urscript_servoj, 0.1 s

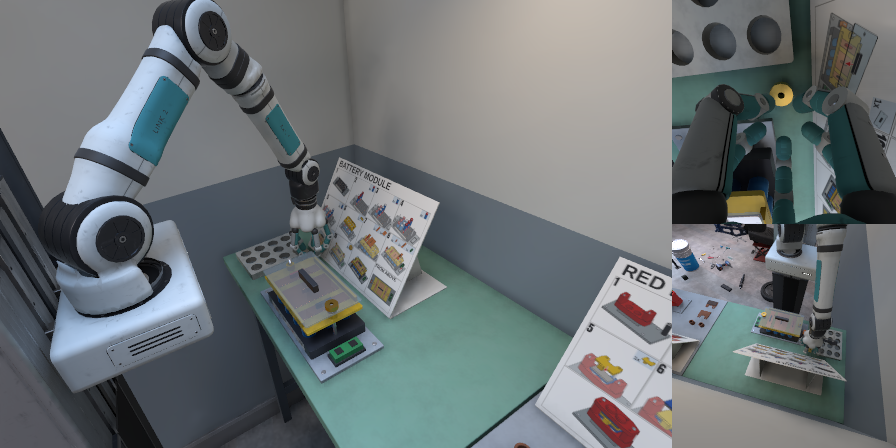R joints -29 41 110 9 27 80, 490 264 62, -1 8 -100, 53 -85 -7, 39, tips 0 -28 147, 26 -8 147, 16 22 147, -16 22 147, -26 -8 147. Torso joints 801. Base. Camera 161 -600 656, 38 78 -49, 87 -48 -10
servoj([-0.5131, 0.7201, 1.9114, 0.1564, 0.4796, 1.3900])
rq_move(192)
set_thumb([0.000, -0.028, 0.147])
set_index([0.026, -0.008, 0.147])
set_middle([0.016, 0.022, 0.147])
set_ring([-0.016, 0.022, 0.147])
set_little([-0.026, -0.008, 0.147])
set_torso([0.801])
set_base([0.000, 0.000, 0.0000])

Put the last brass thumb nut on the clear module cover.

servoj([-0.5364, 0.7572, 1.8988, 0.1831, 0.4449, 1.2883])
set_middle([0.017, 0.023, 0.147])
set_ring([-0.016, 0.023, 0.146])
set_little([-0.027, -0.008, 0.147])
set_base([0.000, 0.000, -0.0001])
